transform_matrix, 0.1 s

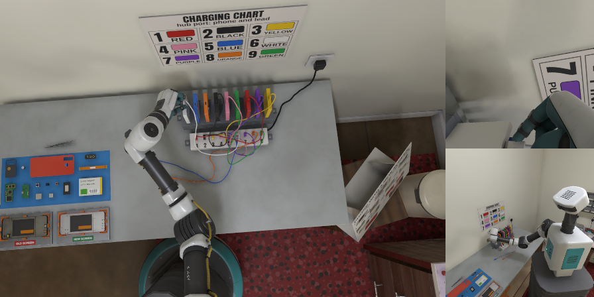R 507 -562 1004, -26 -54 -80, 82 -57 11, 0, tips 13 38 124, 16 59 126, 7 45 63, -10 43 55, -22 42 50. Base. Camera 166 -430 2091, 13 -11 -99, -70 -71 -1
matrix: 0.515 0.816 -0.264 0.507 0.622 -0.567 -0.540 -0.562 -0.590 0.114 -0.799 1.004; gripper: 0.000; thumb: 0.013 0.038 0.124; index: 0.016 0.059 0.126; middle: 0.007 0.045 0.063; ring: -0.010 0.043 0.055; little: -0.022 0.042 0.050
base: 0.000 0.000 0.000

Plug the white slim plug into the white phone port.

matrix: 0.545 0.809 -0.219 0.507 0.660 -0.576 -0.483 -0.561 -0.517 0.119 -0.848 1.001; thumb: 0.023 0.060 0.115; index: 0.021 0.034 0.115
